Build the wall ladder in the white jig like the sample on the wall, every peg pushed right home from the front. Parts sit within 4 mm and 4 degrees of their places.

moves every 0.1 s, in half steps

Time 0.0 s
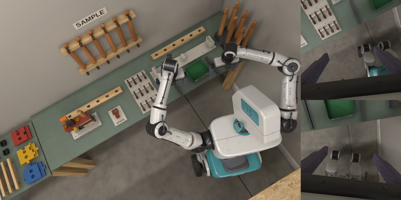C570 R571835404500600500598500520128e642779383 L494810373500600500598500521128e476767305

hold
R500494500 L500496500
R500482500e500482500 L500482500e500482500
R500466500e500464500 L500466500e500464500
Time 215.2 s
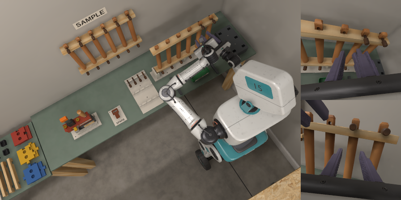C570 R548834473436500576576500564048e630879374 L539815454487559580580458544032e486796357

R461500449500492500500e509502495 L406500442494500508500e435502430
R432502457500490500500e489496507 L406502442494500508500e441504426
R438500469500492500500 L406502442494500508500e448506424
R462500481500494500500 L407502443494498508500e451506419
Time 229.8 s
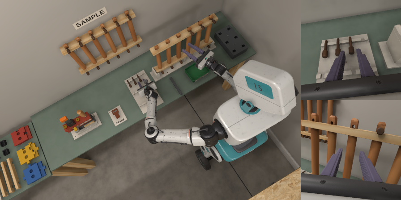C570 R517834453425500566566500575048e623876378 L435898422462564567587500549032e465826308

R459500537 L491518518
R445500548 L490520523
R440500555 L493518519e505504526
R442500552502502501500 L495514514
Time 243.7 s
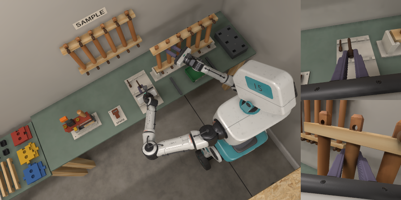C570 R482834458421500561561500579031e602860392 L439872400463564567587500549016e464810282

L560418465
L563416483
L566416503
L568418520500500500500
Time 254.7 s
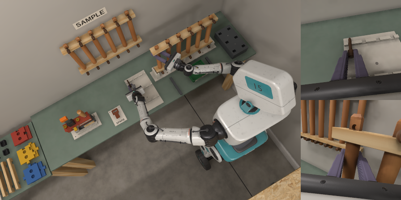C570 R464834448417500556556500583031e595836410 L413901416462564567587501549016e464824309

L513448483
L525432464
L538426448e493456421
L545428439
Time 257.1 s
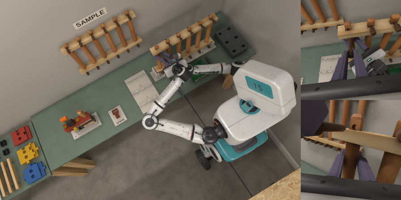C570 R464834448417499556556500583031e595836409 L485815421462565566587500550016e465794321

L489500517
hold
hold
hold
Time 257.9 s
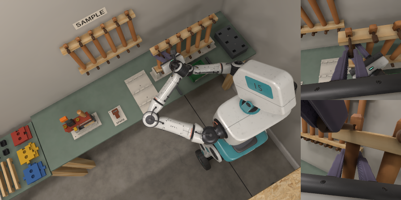C570 R464834448417499556556500583031e595836410 L481815426461564566586500550016e465795324

R501500498 L487498520
R502500497 L488498519
R503500492 L488500521
R505500491 L486500525
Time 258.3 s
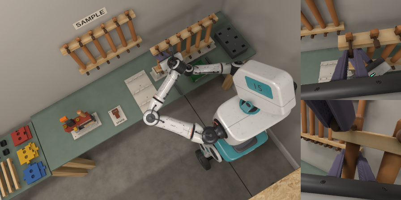C570 R464834448417499556556500583031e595836410 L479815431462565566587500550016e466794325

R504500488 L482500527
L482500527502498501500
L484500523
L487500517
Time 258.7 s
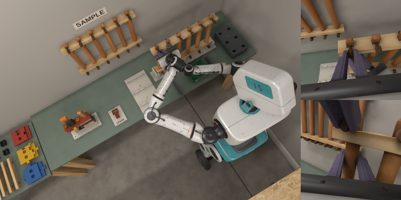C570 R465834448417500556556500583031e596837410 L477815435462565566587500550016e467794328

L489500511
L490500510
R505500486501498498500
hold
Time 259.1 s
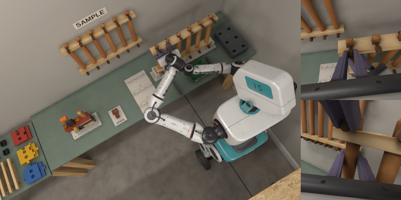C570 R464834448417500556556500583031e596836410 L477815435462565566587500550016e467794329

hold
R501500493 L494500501
R498500496501500498517 L498500496502498501510
R498500499 L501500496502498501508
hold
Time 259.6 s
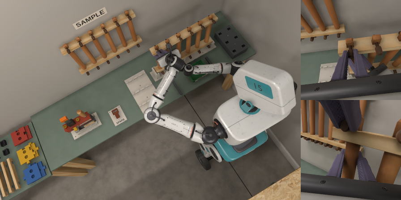C570 R464834448417500556556500583031e595836410 L476815435461565566586500551016e467794328

hold
R499500502500500500500
hold
R503500500 L500500497
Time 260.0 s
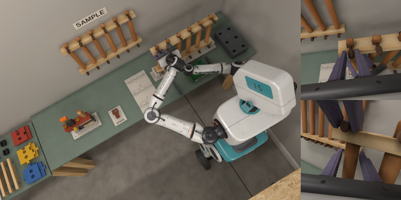C570 R464834448417500556556500583048e595836410 L476815435461564566586500551024e467794328

R515500491 L507498485
R529500482 L516498469
R546500470 L525494441
R559500460e552524525 L529492416e486492446
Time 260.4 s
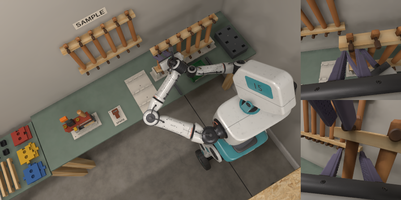C570 R469834445417500556556500583048e601840412 L479815430461564566586500551024e465794324

R564500456e553524523 L517490402
R563500455e551526516 L503490404
R556512450e544530506 L496490426
R550520448e535532497 L497494452
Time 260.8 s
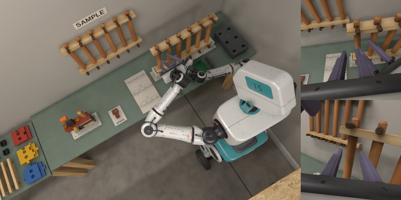C570 R484835434417500556556500583048e612845416 L482812408461564566586500551024e462794309

R536524457e523528490 L497498478
R519520469e513520490
R508510483 L500502500
R502504494
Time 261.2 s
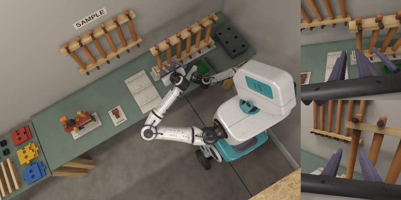C570 R489839427417500556556500583048e615850414 L481811405461564566586500551024e462793307

hold
hold
hold
hold
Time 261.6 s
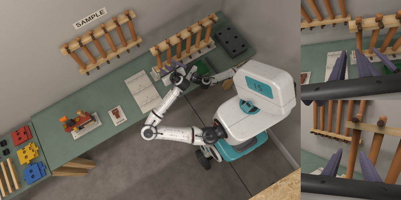C570 R489839426417500556556500583048e615850414 L481812405461564566586500551024e462793307

hold
hold
hold
hold
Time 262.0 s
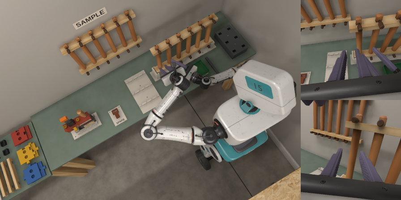C570 R489839426417500556556500583048e615850414 L481812405461564566586500551024e462793307

done
